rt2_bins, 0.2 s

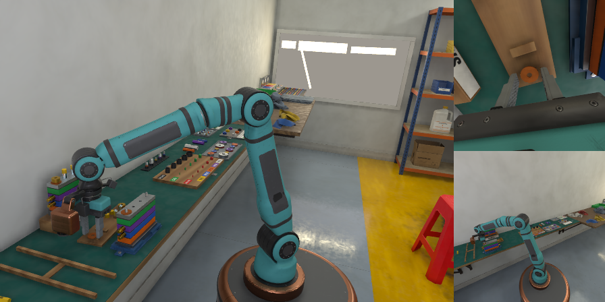R 726 244 830, 0 0 -100, -92 39 0, 40. Base. Camera 435 1218 1442, -11 -94 -32, -99 9 6

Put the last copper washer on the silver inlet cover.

0 128 128 127 127 128 128 190 128 128 128
